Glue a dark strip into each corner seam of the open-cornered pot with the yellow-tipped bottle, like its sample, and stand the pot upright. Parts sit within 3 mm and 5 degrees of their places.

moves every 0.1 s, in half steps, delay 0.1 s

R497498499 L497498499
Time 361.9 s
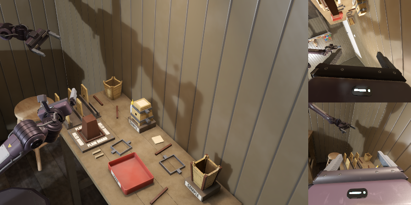C536 R417676498490507599592463512110e361705399 L381676601585507447551458575110e249647617

B504498504
B516493516
B529487529
R512504500 L512504500 B538484537
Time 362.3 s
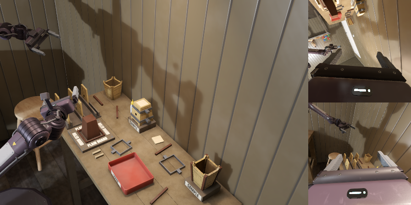C536 R422676503485507599591463516110e373705402 L382675604587506451547458578110e251647615

B540483539
R504502500 B535485533
B522490522
B508497508
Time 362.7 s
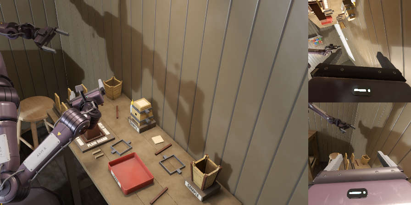C536 R441677516476507597590464525110e395705409 L391677613591508459540459582110e256647611

hold
hold
hold
hold
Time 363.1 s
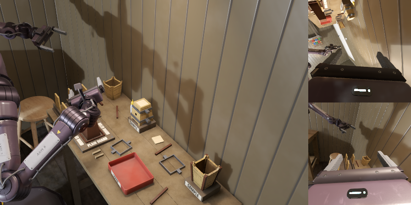C536 R438676516475507597589463526110e398705411 L387676613591507460539458582110e256647610

hold
hold
hold
hold
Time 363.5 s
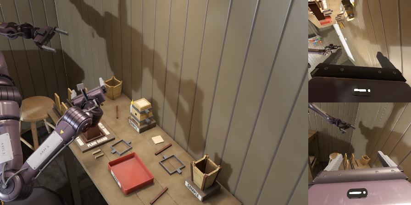C536 R440676517475507597590464526110e398705411 L389676613591507460539458582110e256647610

hold
L510506501498494504500
L523514501494488510500
L537524500489478518500
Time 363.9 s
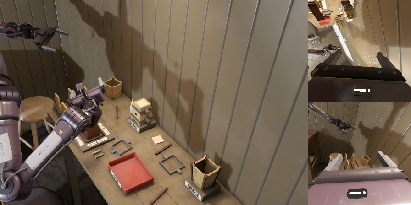C536 R439676517475507597590464526110e398705411 L391677614592509463537460584110e256647610

L551532501485470522500
L563542501482462529500
L573550502480456534500
L574554504480454537500
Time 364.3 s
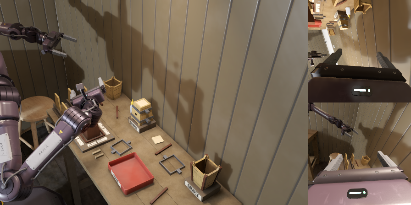C536 R439676517475507597590464526110e398705411 L406687614596526488518480596110e264657619

L574552504479452535500
L572552505479452535500e645598560
L572552501480452537500e677562551
L572552498480452537500e696530533
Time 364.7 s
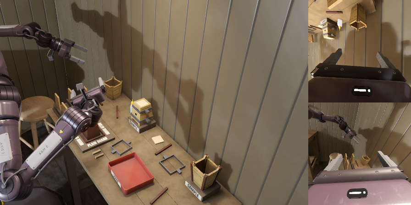C536 R440676517475507597589463526110e398705411 L422699615585552514485498599110e293676633

L572552498480452537500e707512504
L570552494478452538500e698480484
L568552494478452538500e683444462
L564550496480452537500e661430447
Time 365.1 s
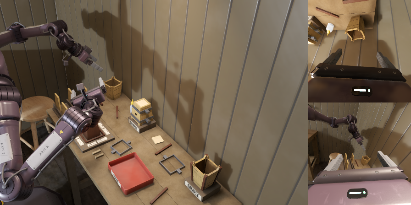C536 R440677517475507597590464526110e398706411 L439711615558576529451504587110e335672631

Re502496499 L559550494481454536500e642430430
L546556497484462528500e613446431
L536562503486472520500e578468439
L522556506493484511500e547486457
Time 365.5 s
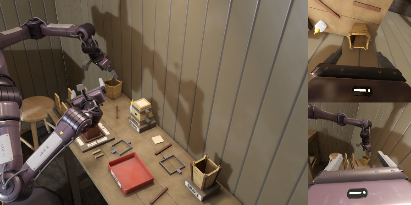C536 R440677516475507597590464525110e398706411 L450724614531590532427500569110e360660617

L510544506498494504500e526494476
L500526504
L497508502
L497500499
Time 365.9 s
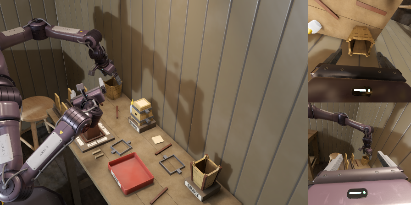C536 R440676517475507597590464526110e398706411 L452731615528591532425500567110e362660614

hold
hold
hold
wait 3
L494498501
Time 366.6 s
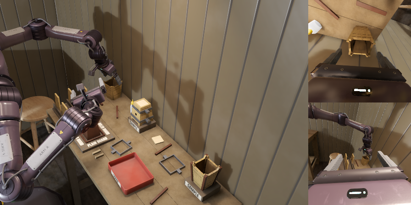C536 R440676517475507597590464526110e398705411 L452731615528591532426500567110e362660614

hold
hold
hold
L499510503e506498494
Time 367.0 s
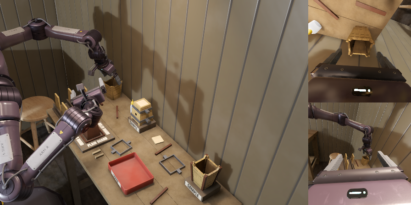C536 R440676517475507597590464526110e398705411 L452731615528591532426500567110e362660614

L501524506e505494493
L502534508
L502538508
L501536506
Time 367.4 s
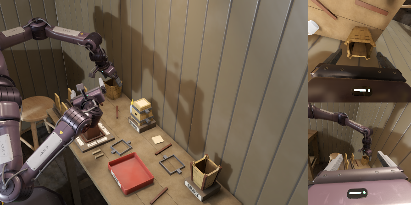C536 R440677517475507597590464526110e398706411 L453735616528591532426500567110e363660614

L500528504
L498516501
hold
hold
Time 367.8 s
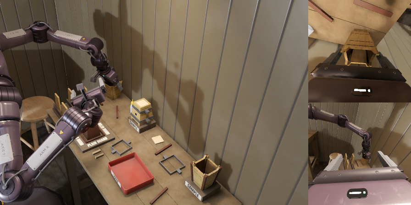C536 R440676517475507597590464526110e398706411 L453742617528591531426500567110e363663613

L496498500500502500460
L497498502500500500460
L498498501499500498460
hold
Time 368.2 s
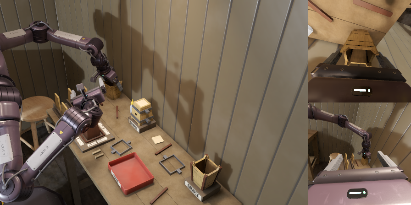C536 R440676517475507597590464526110e398706411 L453742618528591531426500567102e363663613

L496498500500500500473
hold
hold
hold
R504500511497506502460 L494480497
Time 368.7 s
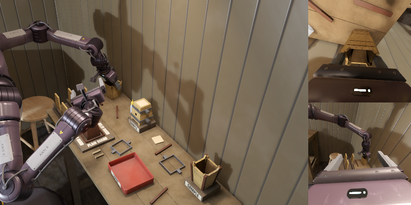C536 R440676517475507597590464526110e398706411 L453742617529591531426500567080e363663613

R516502523494514506460 L489460493
R525504536494524510460 L485440490495492499500e495470503
R535508549490532515500 L478426490489482497500e492450502
R547510563487540517460 L474420494479470496500e489436501
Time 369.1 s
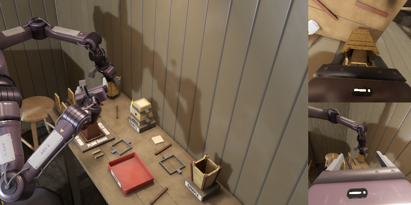C536 R446678525491511599595472512088e400706412 L451730615528591529422504562080e361656615

R555512572484546521471 L470426501471456494500e485438502
R560512576482550522500 L473428506467450494500e480444502
R559512575482550522500 L473432506467450494500e478446501
R546510557487542517500 L480444505474460494500e481456499
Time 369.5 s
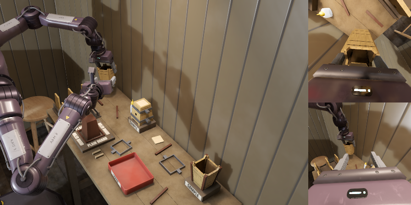C536 R459681541522525594597487481062e416695414 L445714616524596516406519528080e355642616

R531508538491530512500 L485462502484474496500e488476500
R526506525494524510500 L487470498487480498500e492482498
R528506521493522508500e546492540 L488470500487480498500e492480498
R526508525492522509500e547534566 L488470502486480496500e488482500
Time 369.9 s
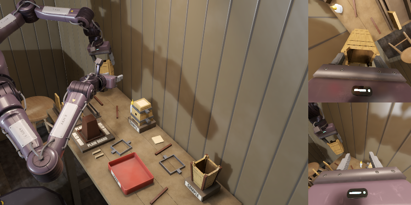C536 R465683548537532587593493464059e425684416 L443708616524596510403523510080e353638616

R529508539491528512500e558558602 L485466502482474497500e484478500
R536512551488534516500e568552639 L484458500475468496500e481474499
R541512560485540518500 L481452499470462496500e475472500
R545518567484546521500 L478450494464458497500e472476504
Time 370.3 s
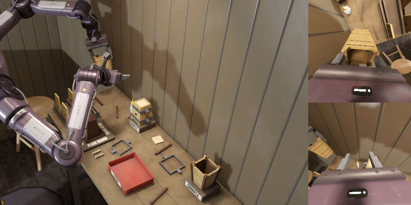C536 R475686559553546571580500440059e440694445 L440698616526597498405525480080e347631617

R541526568484550521500e551456662 L478454490461456497500e475490512
R528534558486544515500e535436625 L483462487462462498500e476498511
R519536545488538511500e525418587 L485470486463468500500e479504512
R510546533493534511500e517410566 L486474480463468500500
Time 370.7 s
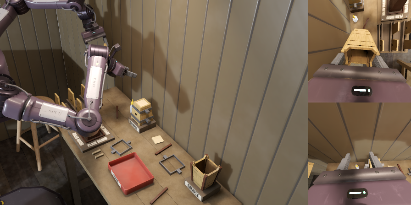C536 R482694573566559546557500418059e449681473 L437690614530593479417515447080e339629620

R499562526495532507500e505430562 L487478473457468501500
R484580521498526504500e495458556 L488484467450466501500
R470586512499518498500e495476540 L490488467445468501500
R460588502501510495500e494486526 L491494464444470502500
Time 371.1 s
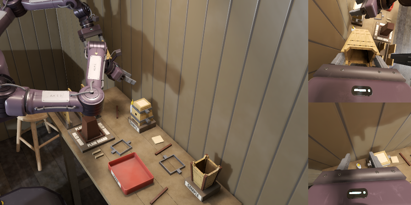C536 R480710577572562531539499408059e449669484 L435686608538581455433491426080e332638627

R453586495503506494500e497494523 L495500459442472503500
R453586490505502493500e494516517 L495504455441474501500
R457582490504502491500e493538516 L496504456441476501500
R467582494502502492500e491550512 L496504461444476502500
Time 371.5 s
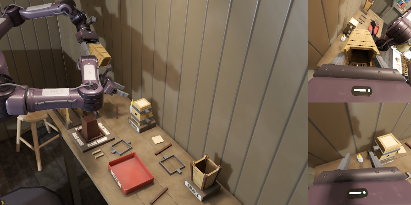C536 R471729576577556530537500407059e448673489 L434687599548557433449456426080e323656634

R486574499503502494500 L498504464447478500500
R504564502502500496500 L498504469454482501500
R517544506 L498500476466486501500
R519524505 L498498485479492500500
